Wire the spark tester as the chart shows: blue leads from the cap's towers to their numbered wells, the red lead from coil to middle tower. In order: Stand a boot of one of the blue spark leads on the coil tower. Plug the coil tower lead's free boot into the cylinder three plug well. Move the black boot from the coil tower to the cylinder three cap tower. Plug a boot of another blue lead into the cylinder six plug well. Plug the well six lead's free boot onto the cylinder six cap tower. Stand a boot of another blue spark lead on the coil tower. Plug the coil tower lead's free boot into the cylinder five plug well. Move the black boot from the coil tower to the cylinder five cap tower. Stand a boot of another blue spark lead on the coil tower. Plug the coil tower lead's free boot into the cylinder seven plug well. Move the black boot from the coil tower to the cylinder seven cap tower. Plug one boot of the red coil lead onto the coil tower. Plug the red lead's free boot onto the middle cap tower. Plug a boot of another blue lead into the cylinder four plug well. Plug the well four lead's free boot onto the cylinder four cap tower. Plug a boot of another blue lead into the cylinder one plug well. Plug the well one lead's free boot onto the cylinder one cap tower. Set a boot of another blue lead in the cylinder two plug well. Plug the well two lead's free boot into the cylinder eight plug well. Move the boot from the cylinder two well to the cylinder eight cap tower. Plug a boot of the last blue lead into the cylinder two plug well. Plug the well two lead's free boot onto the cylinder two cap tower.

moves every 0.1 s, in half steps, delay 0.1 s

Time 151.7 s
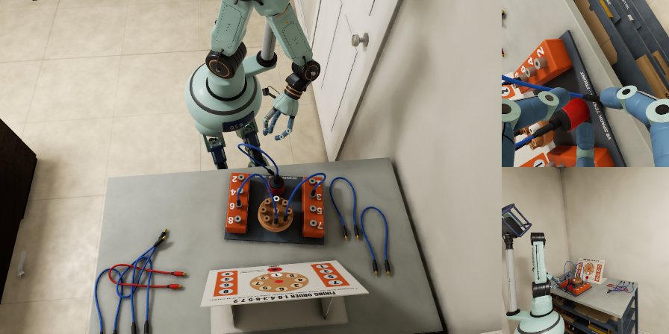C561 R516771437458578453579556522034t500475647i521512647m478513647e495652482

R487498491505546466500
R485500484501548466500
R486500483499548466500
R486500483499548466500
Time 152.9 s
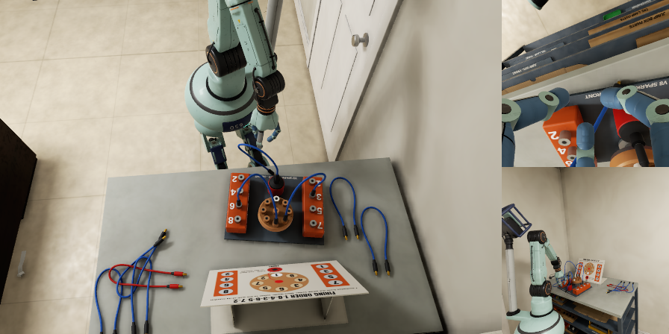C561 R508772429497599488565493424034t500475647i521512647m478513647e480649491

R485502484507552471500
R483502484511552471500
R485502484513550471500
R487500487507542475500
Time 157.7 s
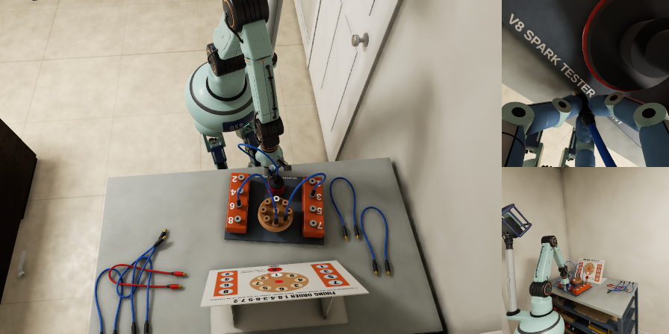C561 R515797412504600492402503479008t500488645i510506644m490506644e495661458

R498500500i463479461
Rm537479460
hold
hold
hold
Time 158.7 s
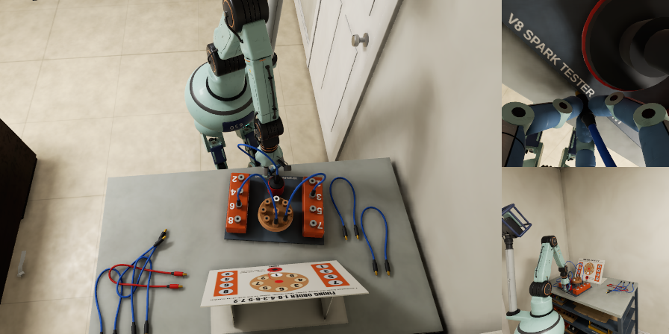C561 R515797412504600492402503479007t500489644i510506644m490506644e495661457

R508462497500502502500
R520442496499502506500
R537430494499504508500
R559430490501506508500
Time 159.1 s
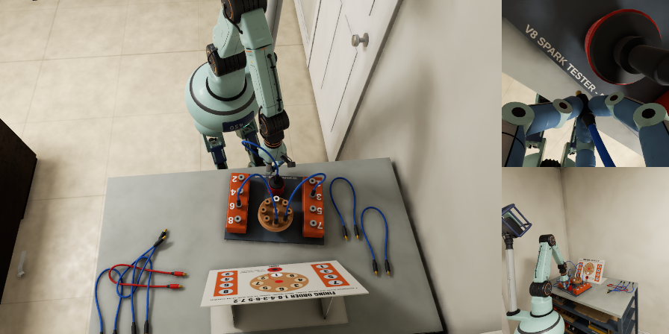C561 R518788411502600492402500480007t500489644i510506644m490506644e494658463

R578436488501506510500
R590446483501506510500
R598454480501506510500
R597464471499504508500
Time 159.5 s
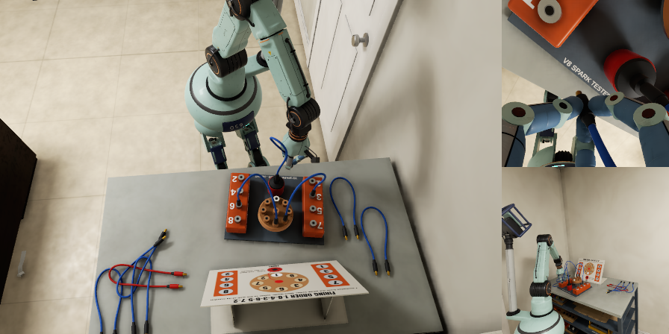C561 R535774408494599492401493485007t500489644i510506644m490506644e497657466

R596470463499504508500
R593480451499506508500
R588488440499506508500
R575494429499504508500
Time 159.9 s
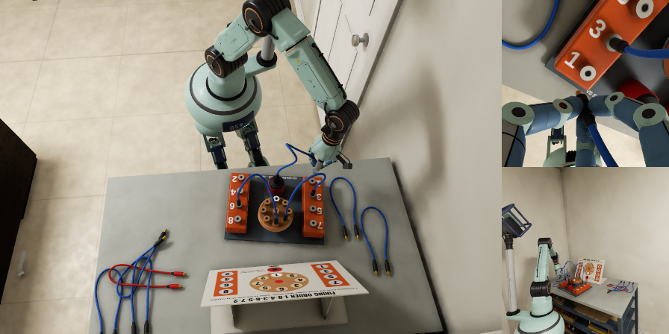C561 R556768399486599492402486489007t500489644i510506644m490506644e509664459

R560496422499504510500
R533500413499504510500
R509504408497504508500
R484510422497504506500
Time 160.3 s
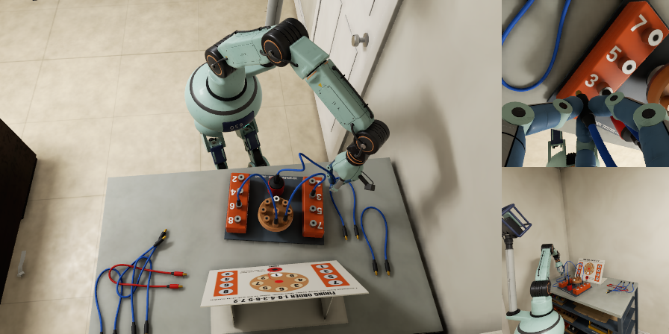C561 R566768384479598493403479492007t500489644i510506644m490506644e522679447

R465514446497504506500
R453516469497502506500
R447516487500502504500
R450514493500502502500
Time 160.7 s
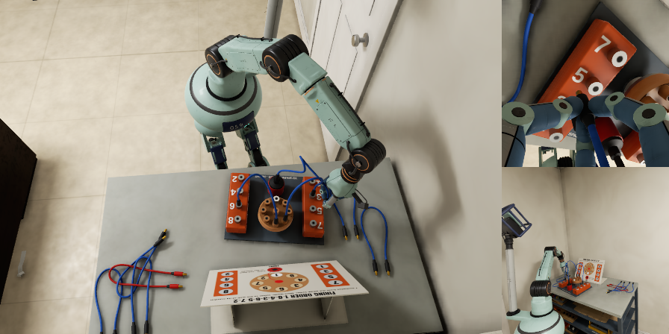C561 R558771371474596493404474495007t500489644i510506644m490506644e522687440

R460510496
R478508498500500502500
hold
hold
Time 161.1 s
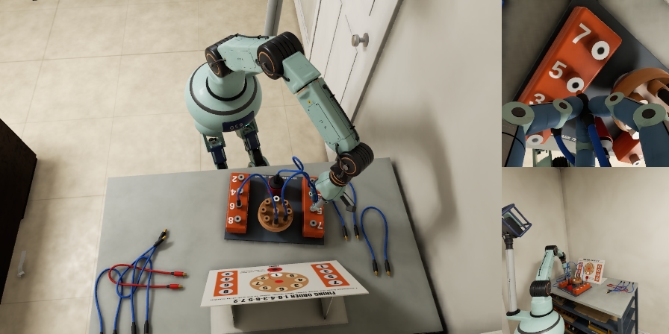C561 R551773370473596493404473496007t500489644i510506644m490506644e519684439

hold
hold
R500514498502500500500
R500528498506500501500
R498526500
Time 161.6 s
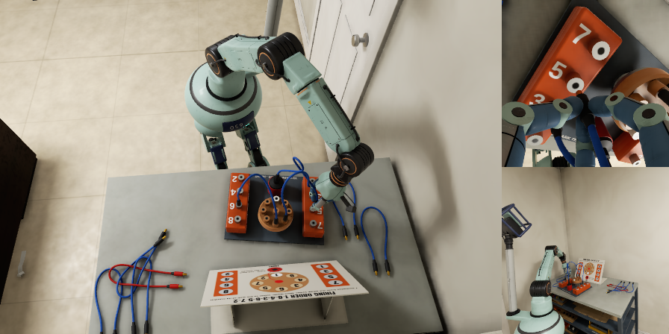C561 R552774370473596494404473496007t500489644i510506644m490506644e519685439

R496514502
R496508504
R496508504
R498508502
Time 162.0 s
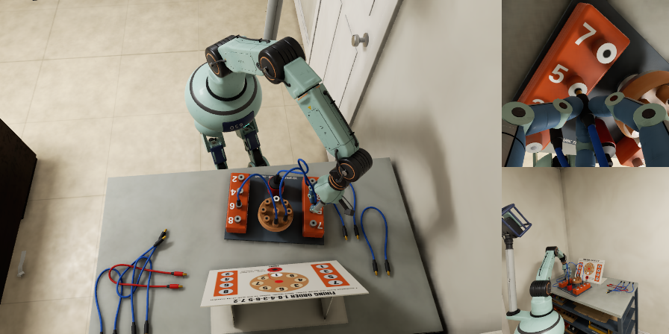C561 R551778371472596496404472495007t500489644i510506644m490506644e520687438

R500508498
R500510498
R500508500
hold
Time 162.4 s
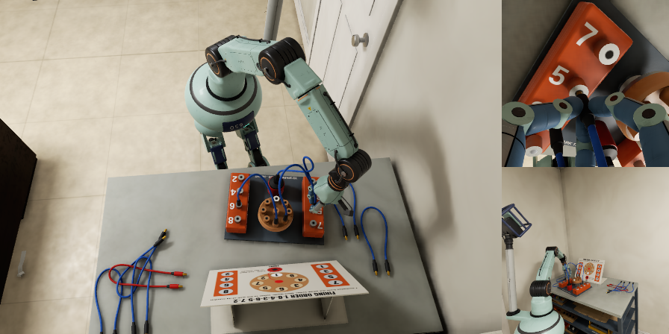C561 R551779371473596496404472495007t500489644i510506644m490506644e520687437

hold
R498510500
R498516500
R500518500
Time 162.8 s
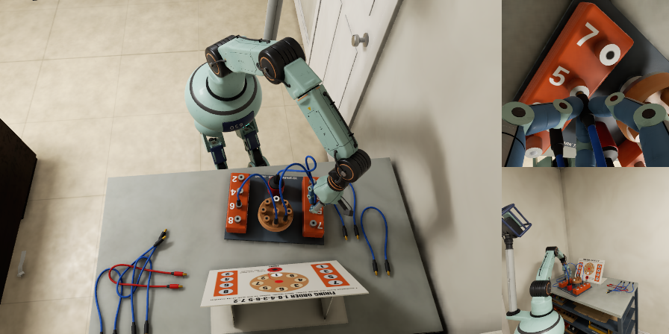C561 R551780371473596496404473495007t500489644i510506644m490506644e520687437

R500520500
R498524500
R498524500
R498526500
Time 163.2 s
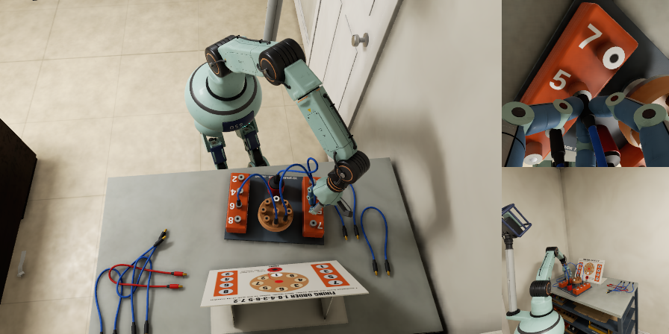C561 R551782371473596495404473495007t500490643i510507643m490506644e520688437

R498532500
R498532500502500500500
Rt500529478i464477463m537477463
hold
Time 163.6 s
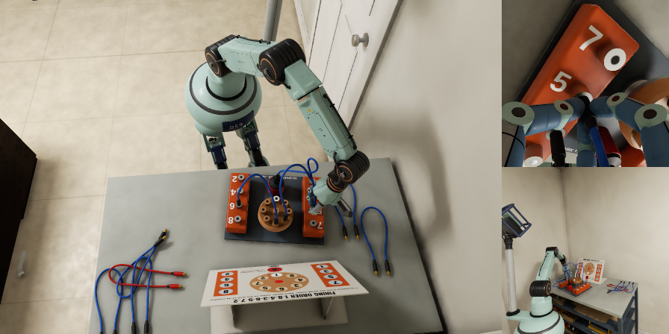C561 R551782371473596495404473495007t500491642i510508643m490507643e520688437

hold
R498518500
R498508500t500528479i464477464
R498508500t500521487i472482476m529482476
R498508500t500504498i491493494m510494494
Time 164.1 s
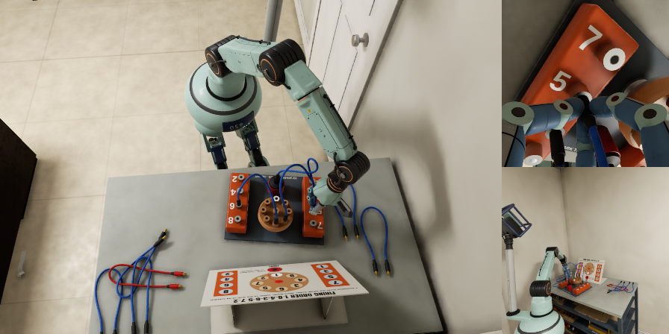C561 R551782371473596496404473495007t500490643i510507643m490506643e520688437

Rt500491503i506502502m494503502
Rt500489503i509504503m492504503
Rt500489504i509504504m491505504
R502500500t500495502m492504503
R506488503t500499500i501501500
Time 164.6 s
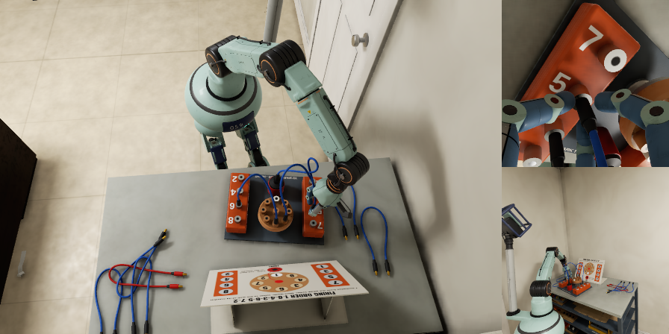C561 R551783370473596496404473495025t500479646i517510646m483510646e520688437

R516476504t500502500
R534470505
R555468510t500501500m499500500
R577468514m500499500
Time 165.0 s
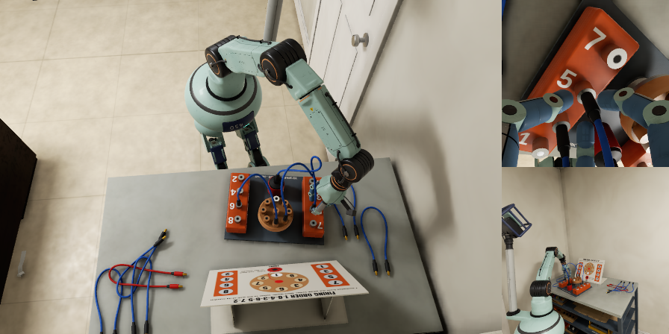C561 R555779371473596496404473495028t500479647i518511646m479512648e521688438

R586468521500496500500
R575470534502486496500m502499499
R557470552507474495500t500496500i503501501m500501499
R535474570509458491500
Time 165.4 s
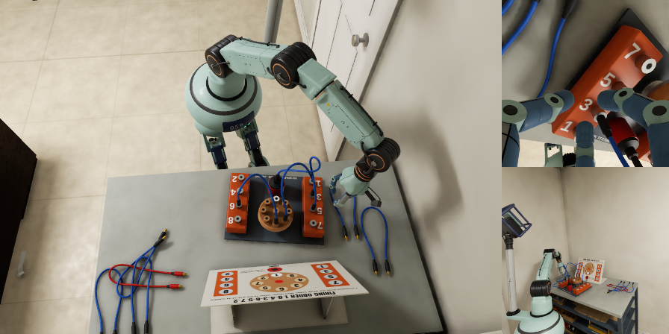C561 R572772376474597495404474490028t500479647i518511646m479511647e529693440

R516480586511446487500
R505480593511440487500i501501500m499500500
R499480590511440487500
R488484583512438485500
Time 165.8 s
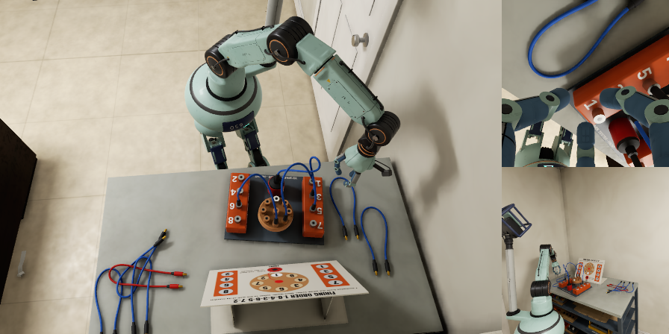C561 R577767393484599494413483453033t500475647i521512647m479512647e525678451

R471486573510438485500
R446488559508440485500
R427490547506440484500
R416492540502440484500
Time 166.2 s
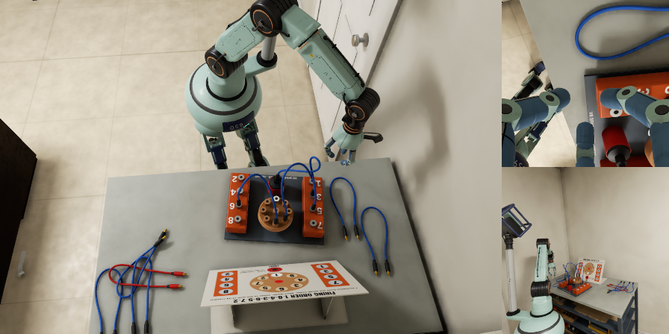C561 R571764410498600496443495418033t500475647i521512647m479512647e512664462

R410492537499440486500
R406494533497440488500
R405496523493440487500
R399498504491442489500
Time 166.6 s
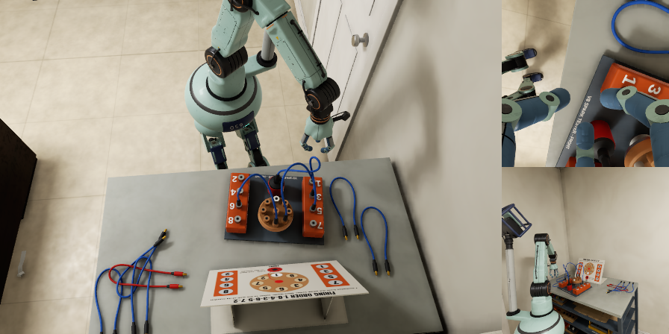C561 R552762418511599497485498401033t500475647i521512647m479512647e495654474

R391498485487442491500
R387502469480440494500
R389504461472444499500
R408502455467452507500
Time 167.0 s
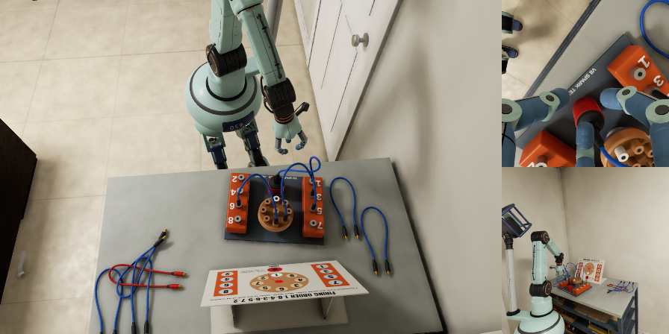C561 R529762416522597493528487405033t500475647i521512647m479512647e484650483

R436502451467460511500
R475502451475474512500
R504502456483488508500
R511502473489496505500
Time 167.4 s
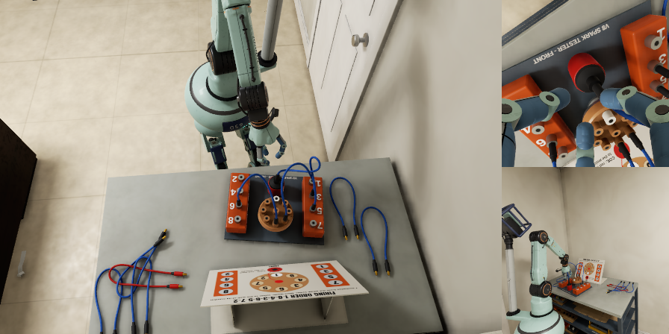C561 R514762405521595478555470422033t500475647i521512647m479512647e483650485

R505500492
hold
hold
R509514489502500502500
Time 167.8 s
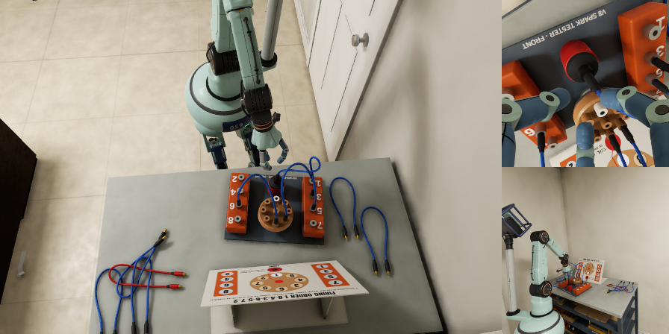C561 R516762402520594474557467424033t500475647i521512647m479512647e483650484

R518528478506500503500
R521538474506500503500
R518542478504500502500
R514542485
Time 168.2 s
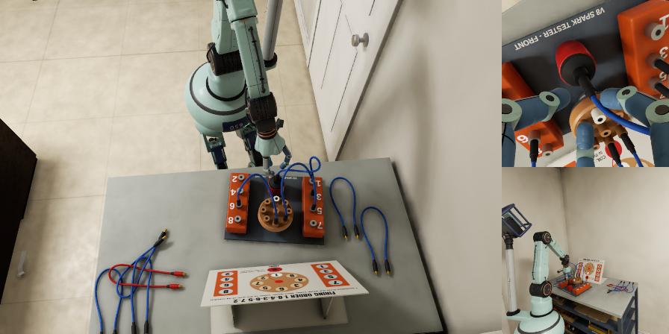C561 R519767398518596477557470423033t500475647i521512647m479512647e486652476

R509536489
R505528492
R502520496
R502510498
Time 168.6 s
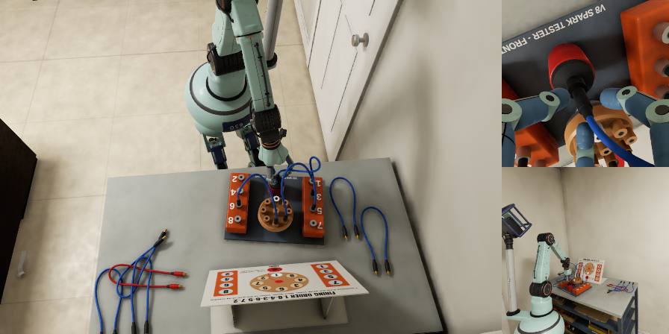C561 R521775395517596477557471423033t500475647i521512647m479512647e489655468

hold
hold
Rt500507500i495497500m505497500
Rt500513500i489494500m511494500
Rt500510500i492495500m508495500
